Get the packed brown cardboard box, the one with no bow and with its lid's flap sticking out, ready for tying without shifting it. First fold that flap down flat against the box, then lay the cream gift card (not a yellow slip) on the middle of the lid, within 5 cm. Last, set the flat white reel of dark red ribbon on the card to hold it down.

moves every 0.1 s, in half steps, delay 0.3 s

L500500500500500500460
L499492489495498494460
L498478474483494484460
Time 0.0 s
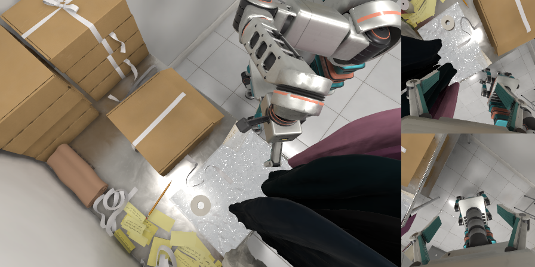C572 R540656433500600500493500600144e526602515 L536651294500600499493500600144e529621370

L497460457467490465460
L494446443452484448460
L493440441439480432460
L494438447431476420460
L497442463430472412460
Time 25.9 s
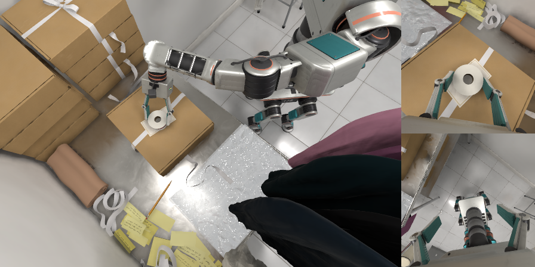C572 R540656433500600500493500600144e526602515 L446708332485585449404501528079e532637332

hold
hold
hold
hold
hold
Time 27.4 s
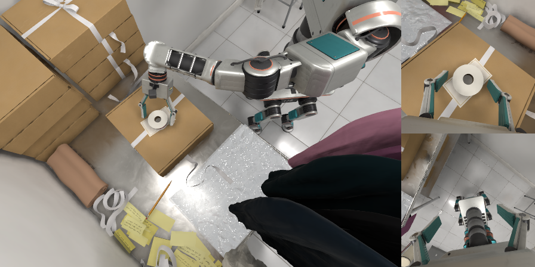C572 R540656433500600500493500600144e526602515 L446708332485585449404501528108e532637332

L504432507
L512422516
L528420533
L548426552
L562430567
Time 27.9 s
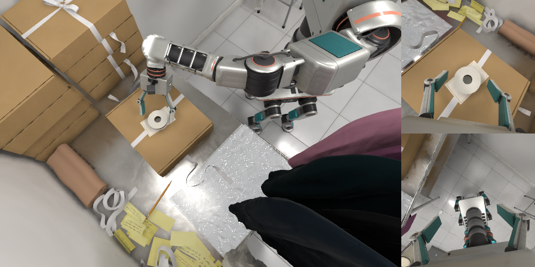C572 R540656433500600500493500600144e526602515 L447698333485585449404500528108e533631332

L568436574e518448496
L560448566
L546464553
L528478533
L513490518
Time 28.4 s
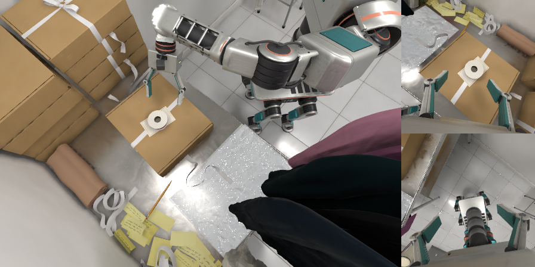C572 R540656433500600500493500600144e526602515 L459683346484584449404500529108e537618330

hold
hold
hold
hold
hold
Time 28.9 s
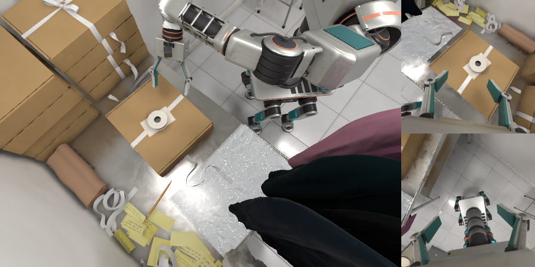C572 R540656432500600500493500600144e526602515 L463680350485585449404500528108e538616331

hold
hold
hold
hold
hold
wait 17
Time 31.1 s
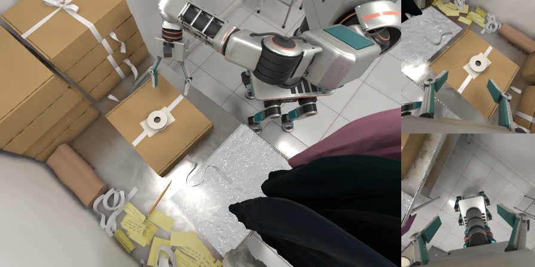C572 R540656433500600500493500600144e526602515 L463680351485585449404500528108e538616331

hold
hold
hold
hold
hold
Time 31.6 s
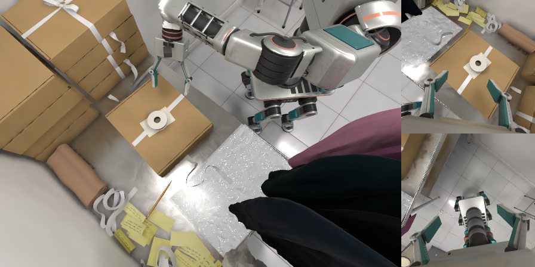C572 R540656433500600500493500600144e526602515 L463680350485585449404500528108e538616331

done
